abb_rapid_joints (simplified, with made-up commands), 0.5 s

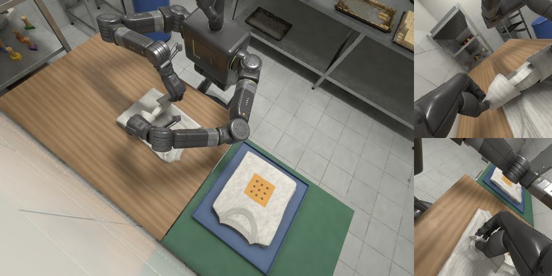R joints 108 21 -76 111 103 -76 2, 358 38 148, 0 -18 -98, -1 98 -18, 3, tips 16 32 125, 26 49 125, 4 51 125, -13 48 122, -28 49 109. L joints 92 28 -63 69 118 -73 -52, 584 42 148, 0 -33 -95, -1 95 -33, 2, tips 13 -35 125, 17 -53 126, 2 -50 127, -12 -47 122, -28 -49 110. Torso joints 185. Base. Camera 768 441 945, -39 -18 -91, -63 77 11
T_ROB_R: MoveAbsJ [108.1,21.3,-76.3,111.1,103.0,-76.0,1.8], v10, fine, tool0;
T_ROB_R: g_MoveTo 3.4;
T_ROB_R: Set_thumb [16.2,31.5,124.6];
T_ROB_R: Set_index [26.2,49.0,125.2];
T_ROB_R: Set_middle [4.4,50.8,125.0];
T_ROB_R: Set_ring [-13.0,48.0,122.5];
T_ROB_R: Set_little [-27.7,49.3,109.4];
T_ROB_L: MoveAbsJ [91.7,27.7,-63.2,68.5,118.3,-73.0,-52.3], v10, fine, tool0;
T_ROB_L: g_MoveTo 1.5;
T_ROB_L: Set_thumb [13.2,-34.8,125.1];
T_ROB_L: Set_index [16.6,-52.7,126.0];
T_ROB_L: Set_middle [2.4,-49.9,126.8];
T_ROB_L: Set_ring [-12.5,-47.1,121.8];
T_ROB_L: Set_little [-28.0,-48.9,109.5];
Set_torso [185.5];
Set_base [0.0,0.0,0.0];

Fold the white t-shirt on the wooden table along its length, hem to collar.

T_ROB_R: MoveAbsJ [105.8,13.1,-82.2,107.3,96.7,-71.6,5.2], v150, fine, tool0;
T_ROB_R: g_MoveTo 0.0;
T_ROB_R: Set_thumb [17.5,58.6,115.1];
T_ROB_R: Set_index [19.3,36.8,119.5];
T_ROB_R: Set_middle [4.5,42.2,121.6];
T_ROB_R: Set_ring [-12.6,47.3,121.7];
T_ROB_R: Set_little [-27.5,49.5,109.4];
T_ROB_L: MoveAbsJ [85.9,33.5,-62.7,69.5,121.2,-73.0,-60.0], v150, fine, tool0;
T_ROB_L: g_MoveTo 0.0;
T_ROB_L: Set_thumb [18.1,-62.4,114.2];
T_ROB_L: Set_index [19.8,-35.4,119.1];
T_ROB_L: Set_middle [4.2,-40.2,121.8];
T_ROB_L: Set_ring [-12.5,-47.1,121.9];
T_ROB_L: Set_little [-27.9,-49.2,109.5];
Set_base [-0.1,-0.2,0.0];
